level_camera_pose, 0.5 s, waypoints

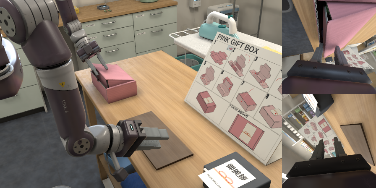R 15 466 565, 83 40 40, -50 84 20, 34. L -209 488 1079, 50 77 -40, 85 -35 39, 38. Base. Camera 596, -4 50 87, 100 7 0
R504616391583540540450584520034 L448622520550577460585465539038 B500500500

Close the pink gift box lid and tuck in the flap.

R519614360585535539467594487035 L446627519533581452590488541062
